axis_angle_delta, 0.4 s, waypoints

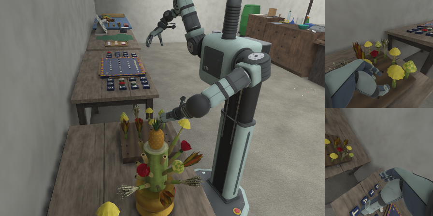R 182 -546 1159, 0 0 -100, 100 0 0, 81, tips 13 -10 103, 18 89 104, 3 90 105, -11 90 102. L 282 -155 830, -28 -59 -75, -94 34 8, 17, tips 13 -19 104, 13 -60 105, 6 -36 62, -8 -34 56. Base. Camera 803 849 1513, -39 -79 -47, -90 43 3

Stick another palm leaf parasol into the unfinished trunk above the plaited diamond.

right position: 0.0 0.0 0.0; rotation: -0.47 -0.86 0.18 0.1
left position: -0.8 -4.4 -6.5; rotation: -0.69 -0.70 0.19 5.1; thumb: 0.0 0.0 0.0; index: 0.0 0.0 0.1; middle: 0.0 0.0 -0.1; ring: 0.0 0.0 0.0
base: 0.0 0.0 0.0
